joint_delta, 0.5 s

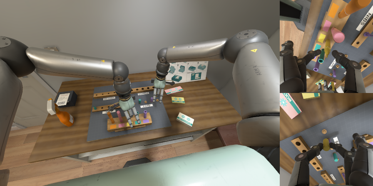R joints 102 31 -124 87 -63 14 -17, 578 -227 124, -3 2 -100, -95 31 4, 13, tips 0 -16 144, 23 77 145, 0 14 146, -23 78 145. L joints 103 11 -112 107 -67 10 25, 434 4 158, -6 -2 -100, 94 35 -6, 29, tips 0 24 144, 23 -90 139, 0 -22 146, -23 -90 139. Torso joints 839. Base. Camera 132 -15 711, 62 -11 -78, -17 -98 0

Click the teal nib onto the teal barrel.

R558403546508448556543487t500513494i500500500m500480490r500500500 L554530524495469563469501t500500501i500488491m500499501r500487491 T501 B500500500
